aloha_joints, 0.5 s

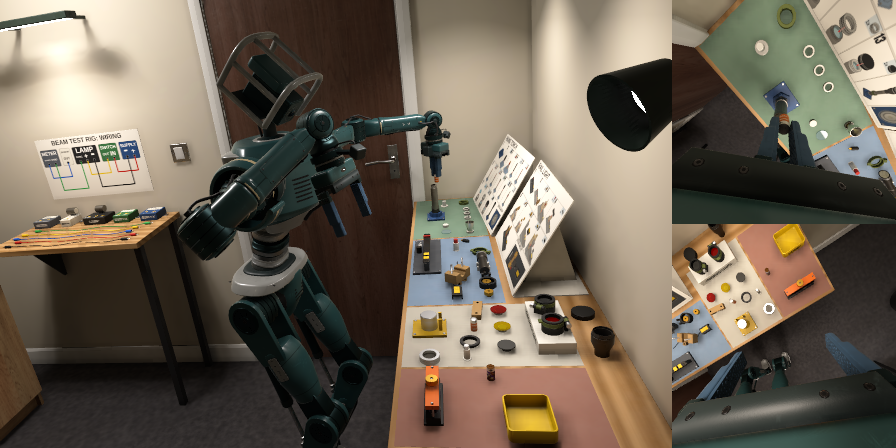R joints 102 74 -65 127 -80 109 -118, 355 -308 362, 28 -4 -96, -14 -99 0, 110. L joints 95 88 -96 64 -89 89 -152, 343 680 179, 0 0 -100, 79 -62 0, 15. Torso joints 438. Base. Camera 719 -1257 723, -37 87 -34, 93 34 -14
[1.657, 1.542, -1.682, 1.120, -1.561, 1.554, -2.659, 0.14, 1.774, 1.288, -1.130, 2.220, -1.388, 1.906, -2.059, 1.00, 0.438, 0.000, 0.000, 0.000]

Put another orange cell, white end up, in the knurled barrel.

[1.653, 1.588, -1.677, 1.200, -1.566, 1.553, -2.625, 0.08, 1.774, 1.289, -1.130, 2.220, -1.388, 1.906, -2.059, 1.00, 0.438, 0.000, 0.000, 0.000]
